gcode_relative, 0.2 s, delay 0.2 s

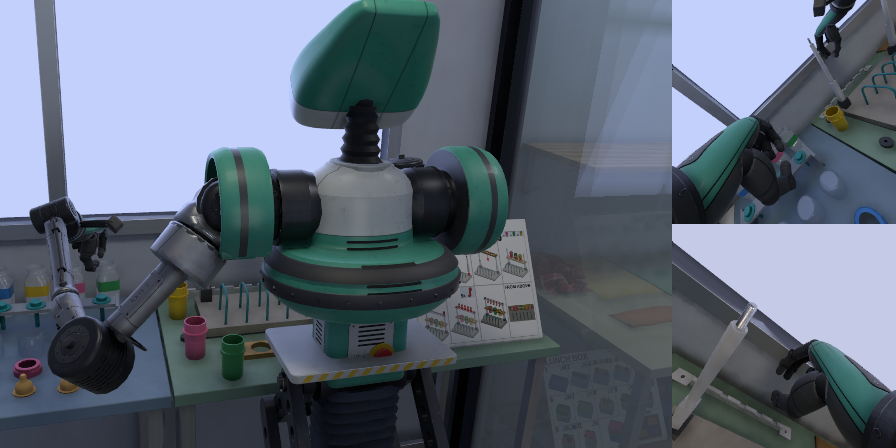R 625 83 184, 26 -1 -96, 96 0 26, 24, tips 15 28 124, 24 66 126, 6 66 125, -10 40 66, -22 39 60. L 415 421 196, 29 -10 -95, -90 31 -31, 6, tips 18 -32 106, 18 -63 108, 7 -43 74, -10 -40 66, -21 -39 60. Base. Camera -944 391 724, 89 -33 -31, -32 -94 6

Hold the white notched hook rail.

T1 G91 G1 X2.0 Y-0.3 Z-35.9
